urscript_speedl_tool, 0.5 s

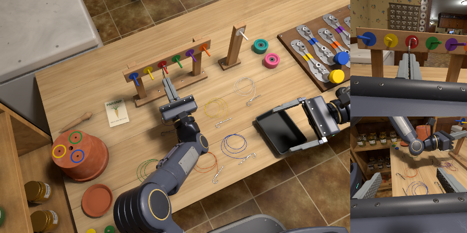R 273 699 265, -94 24 -24, -26 -6 97, 110. L -68 711 438, -37 -21 91, 92 2 38, 2. Camera 879, -5 91 41, 100 6 0

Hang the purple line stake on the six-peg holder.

speedl(in_tool([0.000, 0.000, 0.000, 0.00, 0.00, 0.00]), a=5) # right
rq_move(0) # right
speedl(in_tool([-0.001, 0.000, 0.000, 0.00, 0.00, 0.00]), a=5) # left
rq_move(221) # left
